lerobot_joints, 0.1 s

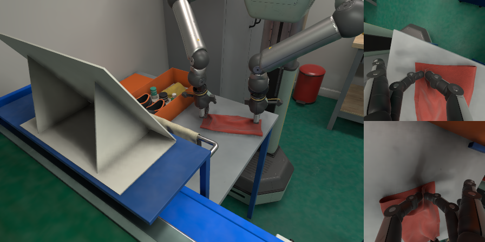R joints 85 12 -128 75 -59 20 -42, 477 -116 27, -30 0 -95, -92 -27 29, 0, tips 0 -12 144, 23 86 142, 0 6 145, -23 79 145. L joints 82 18 -122 94 -60 7 1, 387 99 27, -31 -1 -95, 91 28 -29, 0, tips 0 10 144, 23 -87 141, 0 -8 145, -23 -90 140. Torso joints 888. Base. Camera 1274 372 711, -62 -49 -61, -59 80 -5
{"right_j1.pos": 84.6, "right_j2.pos": 12.3, "right_j3.pos": -127.6, "right_j4.pos": 74.8, "right_j5.pos": -58.6, "right_j6.pos": 20.1, "right_j7.pos": -41.6, "right_grip.pos": 0, "right_thumb_x.pos": 0.0, "right_thumb_y.pos": -11.9, "right_thumb_z.pos": 144.2, "right_index_x.pos": 23.0, "right_index_y.pos": 86.2, "right_index_z.pos": 141.9, "right_middle_x.pos": 0.0, "right_middle_y.pos": 5.6, "right_middle_z.pos": 144.6, "right_ring_x.pos": -23.0, "right_ring_y.pos": 79.0, "right_ring_z.pos": 144.8, "left_j1.pos": 81.9, "left_j2.pos": 18.4, "left_j3.pos": -122.4, "left_j4.pos": 93.7, "left_j5.pos": -59.8, "left_j6.pos": 7.2, "left_j7.pos": 0.9, "left_grip.pos": 0, "left_thumb_x.pos": 0.0, "left_thumb_y.pos": 10.4, "left_thumb_z.pos": 144.2, "left_index_x.pos": 23.0, "left_index_y.pos": -87.4, "left_index_z.pos": 141.1, "left_middle_x.pos": 0.0, "left_middle_y.pos": -7.6, "left_middle_z.pos": 145.4, "left_ring_x.pos": -23.0, "left_ring_y.pos": -89.6, "left_ring_z.pos": 139.7, "t1.pos": 888.2, "forward.pos": 0.0, "left.pos": 0.0, "turn_left.pos": 0.0}

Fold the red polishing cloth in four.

{"right_j1.pos": 84.6, "right_j2.pos": 12.3, "right_j3.pos": -127.6, "right_j4.pos": 74.8, "right_j5.pos": -58.6, "right_j6.pos": 20.1, "right_j7.pos": -41.6, "right_grip.pos": 4, "right_thumb_x.pos": 0.0, "right_thumb_y.pos": -13.9, "right_thumb_z.pos": 145.2, "right_index_x.pos": 23.0, "right_index_y.pos": 97.2, "right_index_z.pos": 133.9, "right_middle_x.pos": 0.0, "right_middle_y.pos": 11.6, "right_middle_z.pos": 146.6, "right_ring_x.pos": -23.0, "right_ring_y.pos": 96.0, "right_ring_z.pos": 133.8, "left_j1.pos": 81.9, "left_j2.pos": 18.4, "left_j3.pos": -122.4, "left_j4.pos": 93.7, "left_j5.pos": -59.8, "left_j6.pos": 7.2, "left_j7.pos": 0.9, "left_grip.pos": 4, "left_thumb_x.pos": 0.0, "left_thumb_y.pos": 13.4, "left_thumb_z.pos": 145.2, "left_index_x.pos": 23.0, "left_index_y.pos": -101.4, "left_index_z.pos": 130.1, "left_middle_x.pos": 0.0, "left_middle_y.pos": -11.6, "left_middle_z.pos": 146.3, "left_ring_x.pos": -23.0, "left_ring_y.pos": -101.6, "left_ring_z.pos": 130.7, "t1.pos": 888.2, "forward.pos": 0.0, "left.pos": 0.0, "turn_left.pos": 0.0}
